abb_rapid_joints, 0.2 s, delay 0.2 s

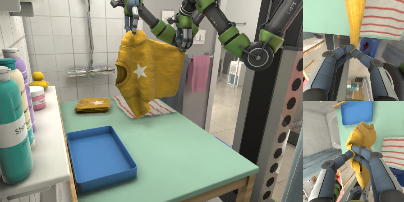R joints 12 26 105 80 -108 120, 583 -144 1207, 13 51 -85, 5 -86 -51, 0, tips 0 -8 145, 12 4 146, -12 4 146. L joints -48 15 123 26 -104 152, 349 -141 1139, 0 0 -100, 1 -100 0, 0, tips 0 4 145, 12 -7 146, -12 -7 146. Torso joints 744. Base. Camera 895 693 1238, -41 -85 -34, -91 42 3
T_ROB_R: MoveAbsJ [11.5,26.4,104.6,79.9,-107.6,119.8], vmax, fine, tool0;
T_ROB_R: g_MoveTo 0.0;
T_ROB_R: Set_thumb [0.0,-7.7,144.8];
T_ROB_R: Set_index [11.5,3.6,146.4];
T_ROB_R: Set_middle [-11.5,4.5,146.0];
T_ROB_L: MoveAbsJ [-47.5,15.3,122.7,26.4,-104.4,152.3], vmax, fine, tool0;
T_ROB_L: g_MoveTo 0.0;
T_ROB_L: Set_thumb [0.0,4.0,145.2];
T_ROB_L: Set_index [11.5,-7.0,146.5];
T_ROB_L: Set_middle [-11.5,-7.3,146.2];
Set_torso [743.6];
Set_base [0.0,0.0,0.0];

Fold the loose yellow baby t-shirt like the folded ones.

T_ROB_R: MoveAbsJ [11.5,26.4,104.5,80.0,-107.6,119.8], vmax, fine, tool0;
T_ROB_R: Set_thumb [0.0,22.6,125.1];
T_ROB_R: Set_index [11.5,-21.5,131.9];
T_ROB_R: Set_middle [-11.5,-18.9,132.6];
T_ROB_L: MoveAbsJ [-47.6,15.4,122.6,26.4,-104.4,152.4], vmax, fine, tool0;
T_ROB_L: Set_thumb [0.0,-26.9,124.2];
T_ROB_L: Set_index [11.5,17.6,133.1];
T_ROB_L: Set_middle [-11.5,16.1,133.0];
Set_base [-0.2,0.0,0.0];
